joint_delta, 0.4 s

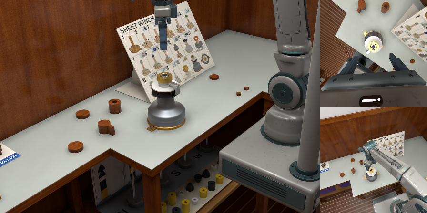R joints 1 4 22 102 -1 75 158, 444 141 293, 0 1 -100, 69 -73 -1, 90. Torso joints 492. Base. Camera -462 1132 806, 60 -64 -49, -74 -67 -4

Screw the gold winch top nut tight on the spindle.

done
